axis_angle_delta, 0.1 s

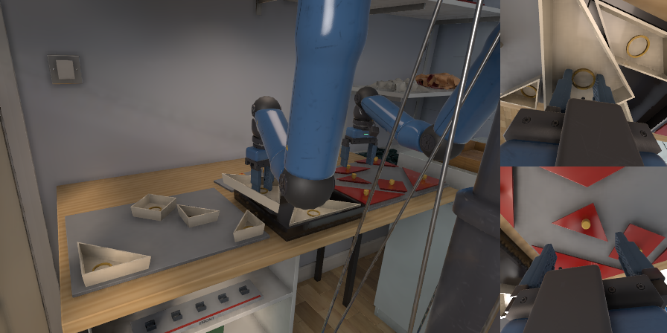R 540 -199 87, 0 0 -100, 0 -100 0, 94. L 421 193 73, 0 1 -100, 39 -92 -1, 35. Base. Camera -385 472 438, 90 -27 -33, -28 -96 3

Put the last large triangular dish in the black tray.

right position: 0.0 0.0 0.0
left position: -2.0 -3.0 -0.8; rotation: -0.09 0.05 -0.99 7.0; gripper: 2.4
base: 0.0 0.0 0.0
